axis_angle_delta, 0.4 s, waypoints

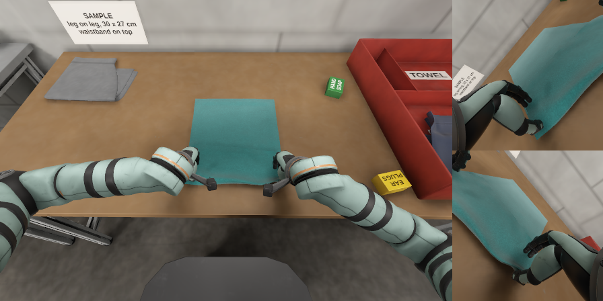R 393 -144 840, 0 0 -100, 100 2 0, 38, tips 13 14 105, 17 64 105, 3 64 105. L 407 89 840, 0 0 -100, -100 3 0, 38, tips 13 -14 104, 18 -64 105, 3 -64 105. Base. Head 0 49. Camera 141 0 1343, 55 0 -84, 0 -100 0

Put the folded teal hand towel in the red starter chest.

right position: 0.7 0.0 2.3; gripper: 3.7; thumb: 0.0 0.0 0.0; index: 0.0 0.0 0.0; middle: 0.0 0.0 0.0
left position: 0.7 0.0 2.4; gripper: 3.7; thumb: 0.0 0.0 0.0; index: 0.0 0.0 0.0; middle: 0.0 0.0 0.0
base: 0.0 0.0 0.0
head: 0.1 -0.1
